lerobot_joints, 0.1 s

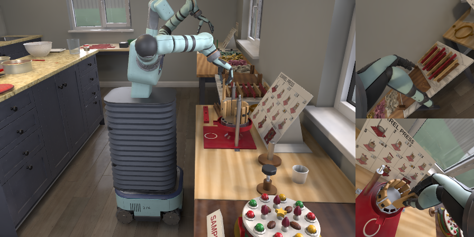R joints 139 109 -121 129 -129 80 -137, 450 -365 280, 0 0 -100, 96 -29 0, 5, tips 13 30 105, 18 47 105, 4 48 105. L joints -9 100 64 110 138 -116 66, 377 414 429, 0 0 -100, -100 0 0, 81, tips 13 10 103, 18 -89 104, 3 -90 105. Torso joints 202. Base. Camera 322 -1637 629, -7 92 -39, 100 6 -2
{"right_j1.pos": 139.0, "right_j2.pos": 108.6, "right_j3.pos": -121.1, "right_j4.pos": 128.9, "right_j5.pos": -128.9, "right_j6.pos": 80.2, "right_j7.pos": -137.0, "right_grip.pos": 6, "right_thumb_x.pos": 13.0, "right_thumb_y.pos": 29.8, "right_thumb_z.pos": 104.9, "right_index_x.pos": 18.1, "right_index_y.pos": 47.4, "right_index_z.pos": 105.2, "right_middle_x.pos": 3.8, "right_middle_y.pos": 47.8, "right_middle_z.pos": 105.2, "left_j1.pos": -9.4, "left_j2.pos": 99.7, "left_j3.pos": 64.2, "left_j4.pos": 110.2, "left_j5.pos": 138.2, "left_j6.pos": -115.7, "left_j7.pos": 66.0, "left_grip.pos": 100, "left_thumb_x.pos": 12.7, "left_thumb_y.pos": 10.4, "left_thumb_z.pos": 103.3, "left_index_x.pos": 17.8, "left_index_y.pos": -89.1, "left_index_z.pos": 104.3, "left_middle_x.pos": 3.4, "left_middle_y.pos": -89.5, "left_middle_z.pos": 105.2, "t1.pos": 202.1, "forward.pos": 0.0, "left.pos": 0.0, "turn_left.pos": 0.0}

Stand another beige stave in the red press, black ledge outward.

{"right_j1.pos": 137.2, "right_j2.pos": 112.3, "right_j3.pos": -121.4, "right_j4.pos": 126.7, "right_j5.pos": -123.4, "right_j6.pos": 72.3, "right_j7.pos": -148.1, "right_grip.pos": 0, "right_thumb_x.pos": 15.2, "right_thumb_y.pos": 43.9, "right_thumb_z.pos": 100.4, "right_index_x.pos": 17.2, "right_index_y.pos": 38.2, "right_index_z.pos": 101.5, "right_middle_x.pos": 4.1, "right_middle_y.pos": 43.7, "right_middle_z.pos": 103.2, "left_j1.pos": -9.4, "left_j2.pos": 99.8, "left_j3.pos": 64.1, "left_j4.pos": 110.2, "left_j5.pos": 138.2, "left_j6.pos": -115.7, "left_j7.pos": 66.0, "left_grip.pos": 100, "left_thumb_x.pos": 12.7, "left_thumb_y.pos": 10.4, "left_thumb_z.pos": 103.3, "left_index_x.pos": 17.8, "left_index_y.pos": -89.1, "left_index_z.pos": 104.3, "left_middle_x.pos": 3.4, "left_middle_y.pos": -89.5, "left_middle_z.pos": 105.2, "t1.pos": 202.1, "forward.pos": 0.0, "left.pos": 0.0, "turn_left.pos": 0.0}
